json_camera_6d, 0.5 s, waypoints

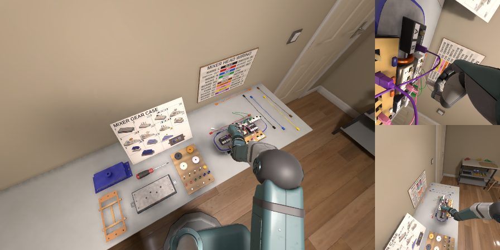R 316 12 894, 72 -29 63, -63 -65 42, 0, tips 17 41 107, 19 51 108, 7 45 62. Base. Head 82 58. Camera 931, 0 -53 -85
{"arm": {"position": [0.316, 0.012, 0.894], "rotation": [-0.285, 0.699, 0.656, -0.632, -0.651, 0.420], "gripper": 0.000, "thumb": [0.017, 0.041, 0.107], "index": [0.019, 0.051, 0.108], "middle": [0.007, 0.045, 0.062]}, "base": [0.000, 0.000, 0.000], "head": [1.432, 1.014]}

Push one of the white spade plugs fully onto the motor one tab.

{"arm": {"position": [0.317, 0.016, 0.895], "rotation": [-0.282, 0.699, 0.658, -0.631, -0.651, 0.422], "gripper": 0.000, "thumb": [0.020, 0.055, 0.097], "index": [0.022, 0.037, 0.098], "middle": [0.007, 0.046, 0.061]}, "base": [0.000, 0.000, 0.000], "head": [1.422, 1.013]}
